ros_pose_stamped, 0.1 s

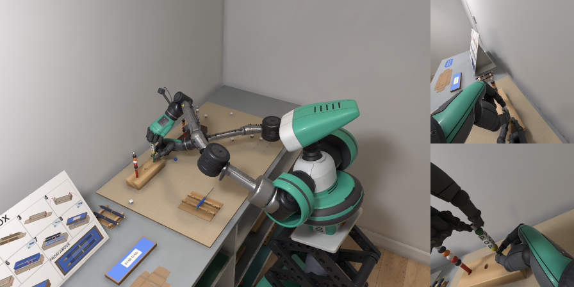R 719 260 75, 17 91 -37, 98 -18 1, 0, tips 15 37 125, 16 56 125, 6 45 63, -10 43 56, -22 42 51. L 716 264 172, 40 1 -92, 3 -100 0, 4, tips 15 -33 124, 16 -61 125, 6 -44 74, -10 -40 66, -22 -39 59. Base. Camera -311 1120 1092, 51 -63 -58, -78 -63 1
right_pose: {position: {x: 0.7191, y: 0.2596, z: 0.0747}, orientation: {x: -0.635, y: -0.530, z: -0.434, w: 0.356}}
right_gripper: {position: 0.0000}
right_thumb: {thumb_x: 0.0153, thumb_y: 0.0368, thumb_z: 0.1247}
right_index: {index_x: 0.0161, index_y: 0.0559, index_z: 0.1253}
right_middle: {middle_x: 0.0064, middle_y: 0.0448, middle_z: 0.0630}
right_ring: {ring_x: -0.0099, ring_y: 0.0425, ring_z: 0.0561}
right_little: {little_x: -0.0219, little_y: 0.0420, little_z: 0.0510}
left_pose: {position: {x: 0.7159, y: 0.2642, z: 0.1718}, orientation: {x: -0.979, y: -0.014, z: -0.206, w: 0.002}}
left_gripper: {position: 0.0039}
left_thumb: {thumb_x: 0.0153, thumb_y: -0.0333, thumb_z: 0.1239}
left_index: {index_x: 0.0156, index_y: -0.0607, index_z: 0.1253}
left_middle: {middle_x: 0.0062, middle_y: -0.0438, middle_z: 0.0743}
left_ring: {ring_x: -0.0101, ring_y: -0.0399, ring_z: 0.0659}
left_little: {little_x: -0.0217, little_y: -0.0390, little_z: 0.0594}
base: {forward: 0.0000, left: 0.0000, turn_left: 0.000}

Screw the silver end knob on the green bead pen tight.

right_pose: {position: {x: 0.7193, y: 0.2598, z: 0.0744}, orientation: {x: -0.635, y: -0.531, z: -0.434, w: 0.356}}
right_thumb: {thumb_x: 0.0159, thumb_y: 0.0548, thumb_z: 0.1184}
right_index: {index_x: 0.0196, index_y: 0.0383, index_z: 0.1184}
right_middle: {middle_x: 0.0064, middle_y: 0.0449, middle_z: 0.0630}
right_ring: {ring_x: -0.0101, ring_y: 0.0428, ring_z: 0.0561}
right_little: {little_x: -0.0214, little_y: 0.0415, little_z: 0.0512}
left_pose: {position: {x: 0.7157, y: 0.2644, z: 0.1712}, orientation: {x: -0.978, y: 0.033, z: -0.205, w: -0.008}}
left_gripper: {position: 0.0000}
left_thumb: {thumb_x: 0.0153, thumb_y: -0.0363, thumb_z: 0.1239}
left_index: {index_x: 0.0166, index_y: -0.0567, index_z: 0.1253}
left_middle: {middle_x: 0.0061, middle_y: -0.0438, middle_z: 0.0745}
left_ring: {ring_x: -0.0101, ring_y: -0.0400, ring_z: 0.0658}
left_little: {little_x: -0.0210, little_y: -0.0396, little_z: 0.0586}
